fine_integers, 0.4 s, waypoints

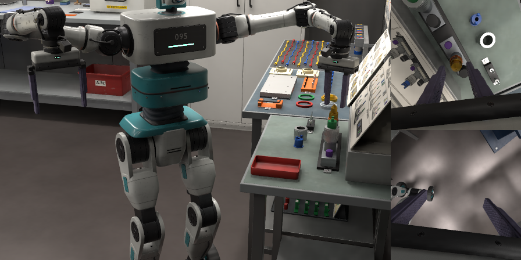R 342 -487 246, 0 0 -100, 0 -100 0, 128. L 483 436 151, 1 0 -100, -90 -44 -1, 48. Base. Camera 1883 -815 771, -83 42 -37, 45 89 -1
34157,-48699,24577,-31411,7,-3,12800,48253,43565,15104,-26619,16597,-82,4752,0,0,0

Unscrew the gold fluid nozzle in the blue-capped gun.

34163,-48685,24579,-31413,6,-2,12800,48236,43588,11044,-26617,16593,-86,4752,24,3,5
